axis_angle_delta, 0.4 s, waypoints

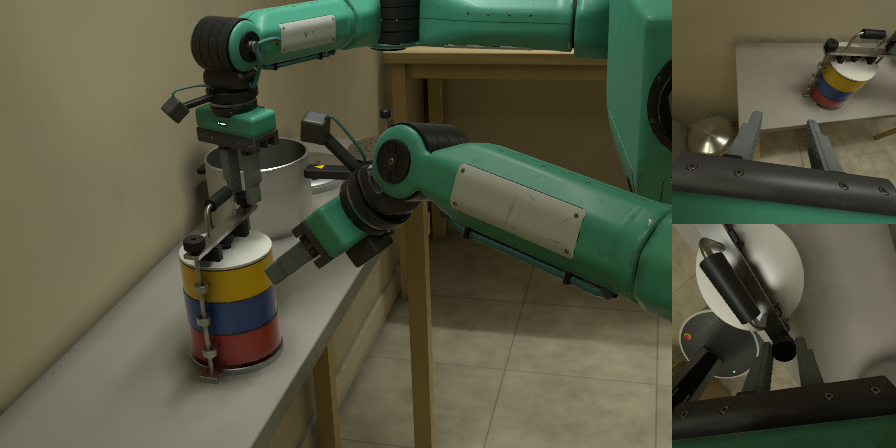R 656 25 211, -1 -1 -100, 85 -53 0, 26. L 525 349 261, 69 -34 -64, -43 -90 1, 49. Base. Camera 328 1273 704, 15 -91 -39, -99 -13 -7

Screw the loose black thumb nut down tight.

right position: -0.1 0.0 0.0; rotation: 0.00 -0.01 -1.00 48.9; gripper: 2.0
left position: 0.0 0.0 0.0; rotation: 0.95 -0.32 0.05 0.1
base: 0.0 0.0 0.0
